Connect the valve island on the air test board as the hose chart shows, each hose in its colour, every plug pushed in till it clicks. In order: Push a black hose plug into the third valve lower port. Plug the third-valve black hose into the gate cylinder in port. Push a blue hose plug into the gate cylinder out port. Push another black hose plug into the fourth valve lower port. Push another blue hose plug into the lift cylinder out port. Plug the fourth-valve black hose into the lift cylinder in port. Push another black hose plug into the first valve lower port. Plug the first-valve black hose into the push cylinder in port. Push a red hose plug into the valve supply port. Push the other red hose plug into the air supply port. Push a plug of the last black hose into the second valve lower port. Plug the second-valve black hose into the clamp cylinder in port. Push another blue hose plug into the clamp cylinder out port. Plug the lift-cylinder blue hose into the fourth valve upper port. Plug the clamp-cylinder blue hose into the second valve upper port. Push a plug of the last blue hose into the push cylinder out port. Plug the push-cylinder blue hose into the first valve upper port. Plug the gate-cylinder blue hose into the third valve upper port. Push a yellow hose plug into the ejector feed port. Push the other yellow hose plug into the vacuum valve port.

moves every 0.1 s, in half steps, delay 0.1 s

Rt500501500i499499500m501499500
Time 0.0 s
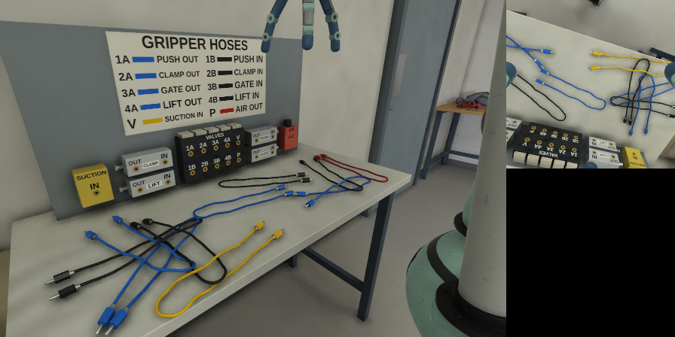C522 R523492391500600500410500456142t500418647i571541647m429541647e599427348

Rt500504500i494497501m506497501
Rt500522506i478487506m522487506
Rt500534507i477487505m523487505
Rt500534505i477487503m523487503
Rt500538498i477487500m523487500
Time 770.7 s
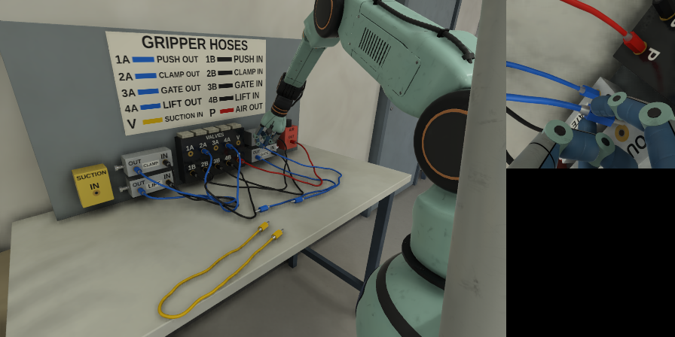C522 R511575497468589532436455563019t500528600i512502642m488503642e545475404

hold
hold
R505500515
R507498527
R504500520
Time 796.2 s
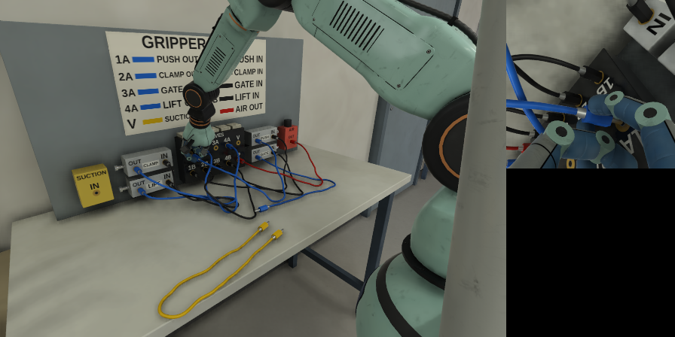C522 R454573458480588543435455561019t500528602i512500643m487502644e515467380

R492490501480510498500
R494492500477506501500
R496490499476506504500
R495490497476504504500
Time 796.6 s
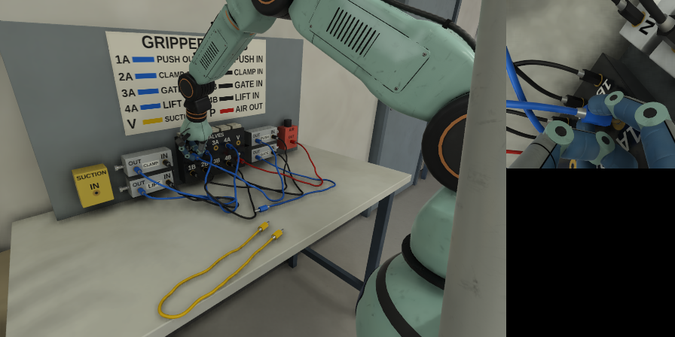C522 R453571458484593532439465571020t500528602i512500643m486502644e514470382

R497494497484502503500
hold
hold
hold
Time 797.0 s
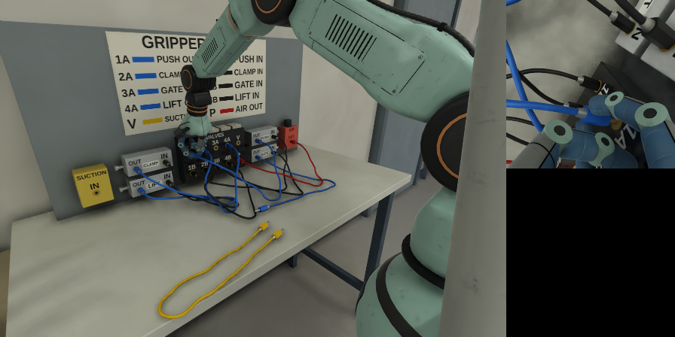C522 R452570457483596522441472576020t500528602i511500643m486501644e514472385

hold
hold
hold
hold
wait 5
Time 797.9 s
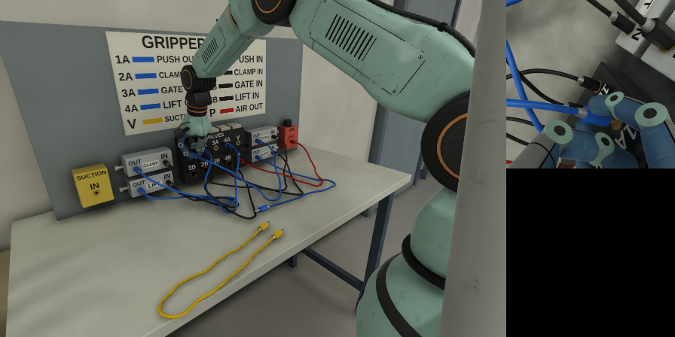C522 R452570457483596522441472576020t500528602i511500643m486501644e514472385

hold
hold
hold
hold
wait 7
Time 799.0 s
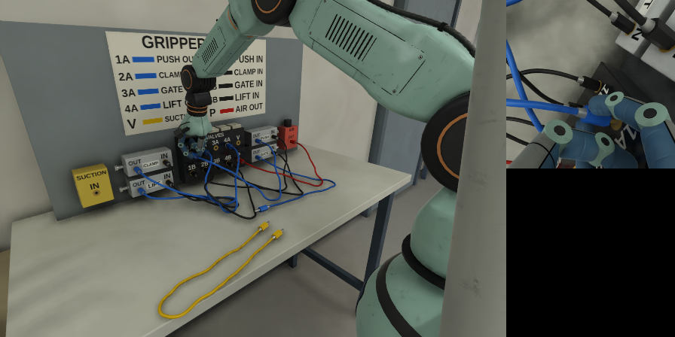C522 R452570457483596522441472576020t500528602i511500643m486501644e514472385

hold
hold
hold
hold
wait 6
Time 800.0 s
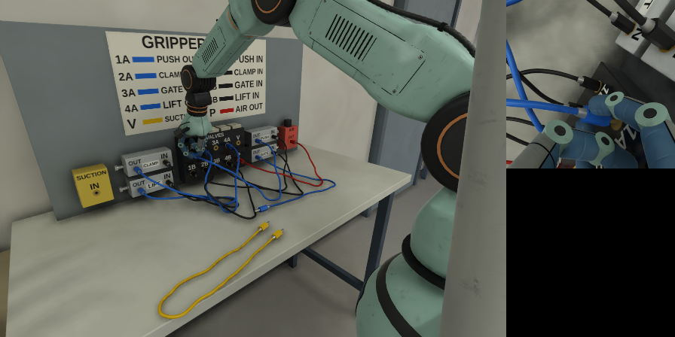C522 R452570457483596522441472576020t500528602i511500643m486501644e514472385

hold
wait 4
R498500501503500503500
R497500503506500504500
R494498506505500503500
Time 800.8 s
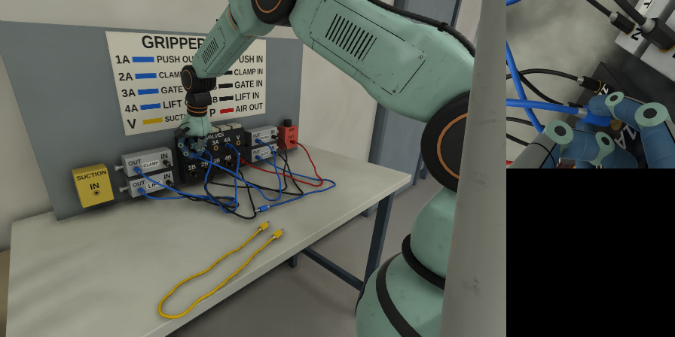C522 R452570457482596522441471576020t500528602i511500643m486501644e514472384

R490496509
R489496512
R488498514
R488498514
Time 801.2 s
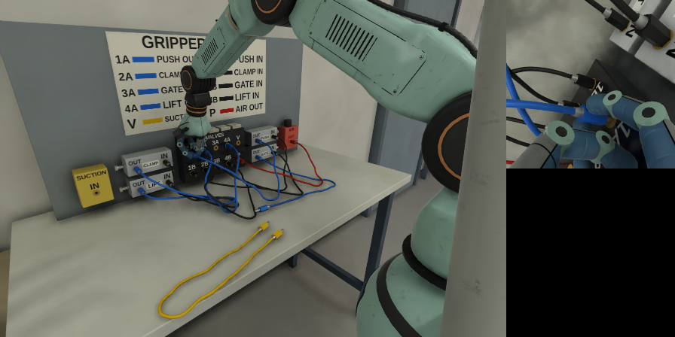C522 R451570458481595524442469575020t500528602i511497642m486497642e514472385

R490498514
R490498514t500500496
Rt500499495
R494498508t500500494
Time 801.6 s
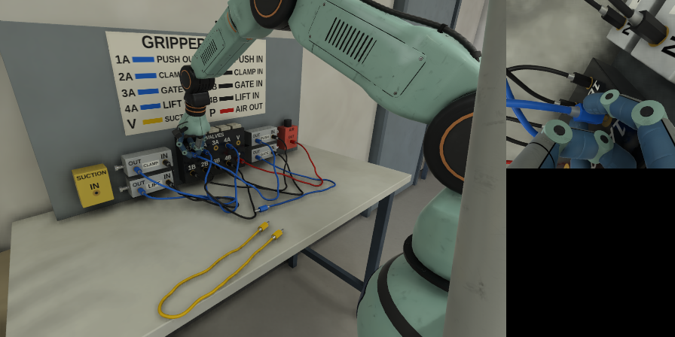C522 R450570459481595524442469575020t500527602i511495642m486494641e513474385

R499500503t500500493
Rt500501496
Rt500502504
hold
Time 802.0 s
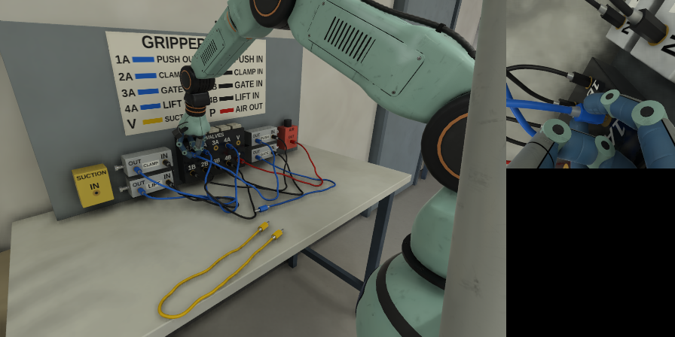C522 R450570459481595525442469575019t500526594i511495642m486495642e514473385

hold
Rt500499500i503504500m498504499
Rt500497498i508504499m492504499
Rt500495501i508504499m492504499
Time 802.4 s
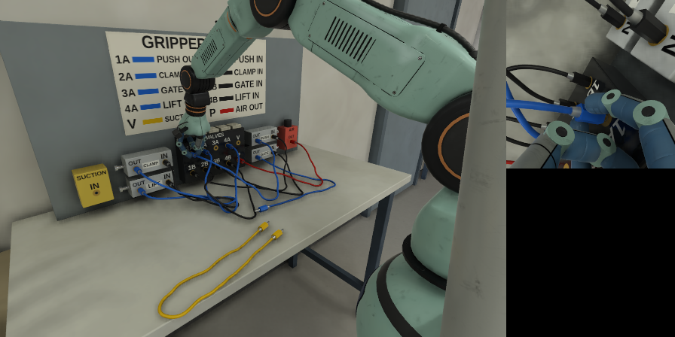C522 R450570460481595525442469575021t500528598i513497642m485496641e514473385

Rt500497499i509504498m491504498
Rt500501502i509508503m492508502
Rt500504502i503509505m498509505
Rt500504503i499508505m504508505
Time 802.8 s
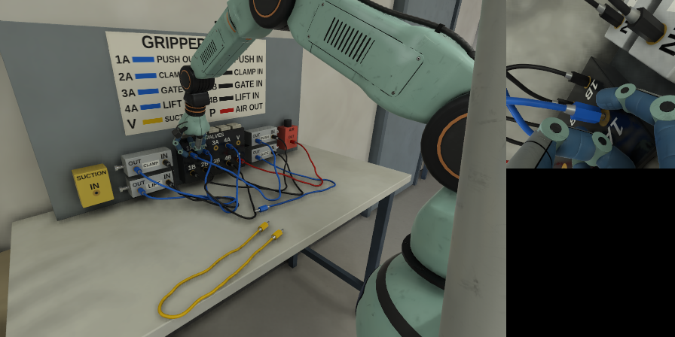C522 R449570460481595525442469575033t500525598i523504642m475503641e513474385

Rt500503503m505505503
Rt500502504m504503502
Rt500501505m504503502
Rt500500507m504504502
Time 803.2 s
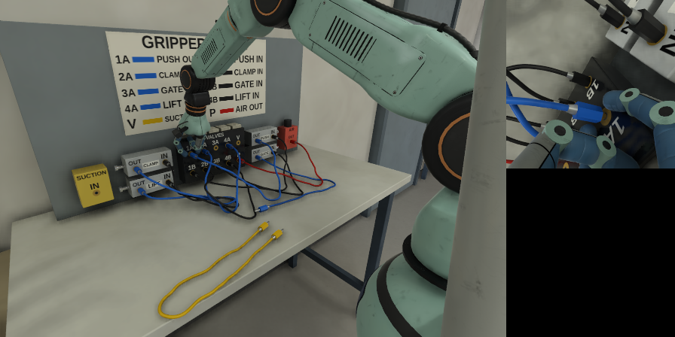C522 R450569459481595525442468575034t500529599i521510646m479510646e514473385

Rt500499510
R499504503500500500500t500497512m502503499
R504504494503498503500t500496514m499502498
R512506486506498506500t500495510m496501497
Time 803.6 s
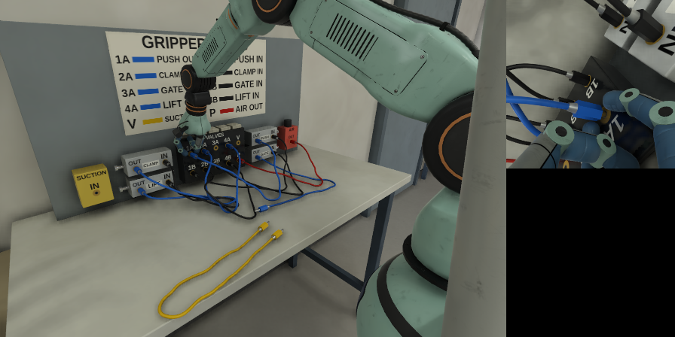C522 R450569459479594527442466574033t500529603i521510646m483511647e514472384

R517506482509498508500t500500495m497498500
R519502481509498508500i499501501m499499501
R514500485508498506500
R506500494
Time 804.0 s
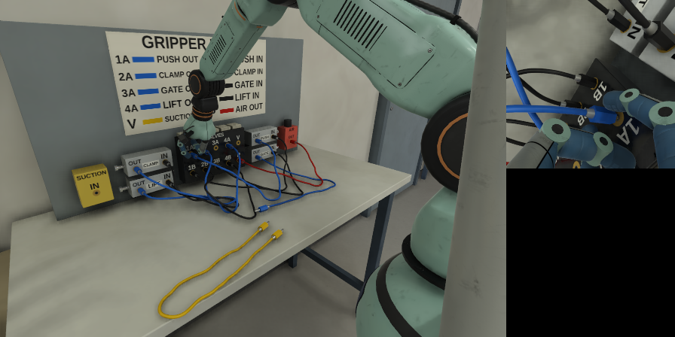C522 R453570455474591532443458571033t500528604i520511646m479511646e517465381

hold
hold
R500500500i491496501m509496501
Ri491495501
